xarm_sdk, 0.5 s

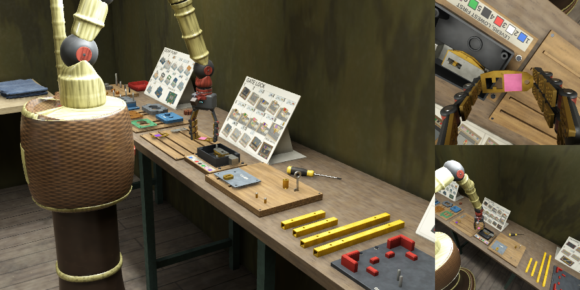R 503 109 87, 0 0 -100, -76 65 1, 81. Base. Camera -19 -1983 801, 25 91 -33, 96 -27 -1
arm.set_servo_cartesian([503.0, 109.4, 86.5, 179.7, 0.1, -130.4])
arm.set_gripper_position(518)
base.move(0.0, 0.0, 0.0)

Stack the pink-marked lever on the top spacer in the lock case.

arm.set_servo_cartesian([551.2, 51.6, 83.4, 180.0, -0.2, -163.0])
arm.set_gripper_position(448)
base.move(0.1, -0.1, 0.0)
